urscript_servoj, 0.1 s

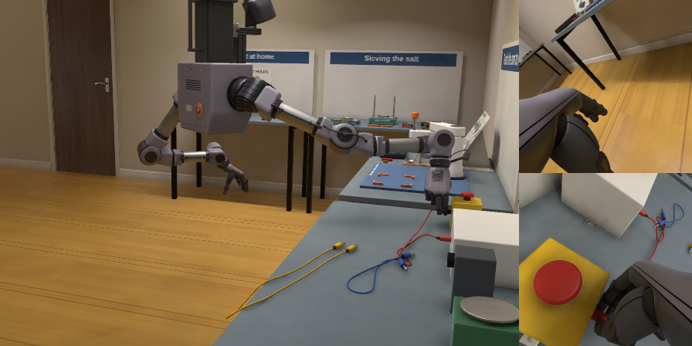R joints 50 43 35 9 -96 111, 455 -733 833, 31 14 -94, -77 -54 -34, 8, tips 13 36 124, 22 61 126, 5 58 125, -12 43 55, -28 40 50. L joints -36 22 128 8 -54 16, 297 335 688, 0 0 -100, -100 1 0, 96, tips 15 12 123, 26 -105 124, 5 -106 125, -16 -106 122, -40 -102 103. Torso joints 356. Base. Camera -1008 -1869 1301, 54 82 -20, 84 -54 2
servoj([0.8810, 0.7549, 0.6054, 0.1537, -1.6836, 1.9371]) # right
rq_move(233) # right
set_thumb([0.013, 0.036, 0.124]) # right
set_index([0.022, 0.061, 0.126]) # right
set_middle([0.005, 0.058, 0.125]) # right
set_ring([-0.012, 0.043, 0.055]) # right
set_little([-0.028, 0.040, 0.050]) # right
servoj([-0.6288, 0.3862, 2.2322, 0.1441, -0.9392, 0.2791]) # left
rq_move(0) # left
set_thumb([0.015, 0.012, 0.123]) # left
set_index([0.026, -0.105, 0.124]) # left
set_middle([0.005, -0.106, 0.125]) # left
set_ring([-0.016, -0.106, 0.122]) # left
set_little([-0.040, -0.102, 0.103]) # left
set_torso([0.356])
set_base([0.000, 0.000, 0.0000])

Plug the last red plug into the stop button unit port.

servoj([0.8580, 0.7593, 0.6373, 0.1735, -1.6921, 1.9448]) # right
rq_move(231) # right
set_thumb([0.013, 0.035, 0.124]) # right
set_index([0.022, 0.062, 0.126]) # right
set_middle([0.005, 0.059, 0.125]) # right
set_ring([-0.012, 0.042, 0.056]) # right
set_little([-0.027, 0.040, 0.051]) # right
servoj([-0.6270, 0.3858, 2.2317, 0.1444, -0.9402, 0.2784]) # left
set_base([0.000, 0.000, 0.0001])
